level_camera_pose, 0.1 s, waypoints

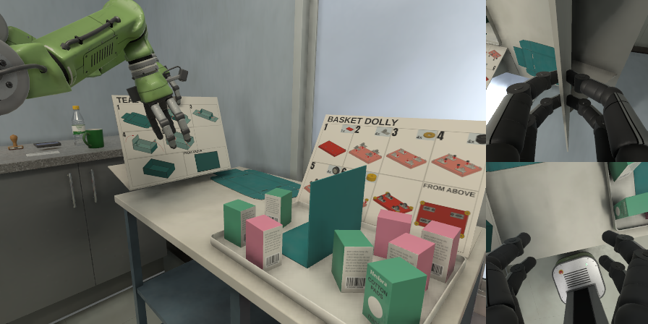R -174 87 673, 26 94 23, 52 7 -85, 90, tips 18 -53 147, 18 52 147, -18 52 147, -18 -52 147. L -257 19 1028, 44 90 -3, -62 33 71, 0, tips 19 3 146, 18 -9 146, -18 -8 146, -18 5 145. Base. Camera 320, 0 23 97, 100 1 0
R456522418526594523552507415090t500500500i500500500m500500500r500500500 L436505507544590497438533571000t500500500i500500500m500500500r500500500 B500500500

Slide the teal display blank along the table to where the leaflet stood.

R456521421526593524561504421090t500500501 L436504507544590497438533571000t500479488i500533479m500530482r500474484
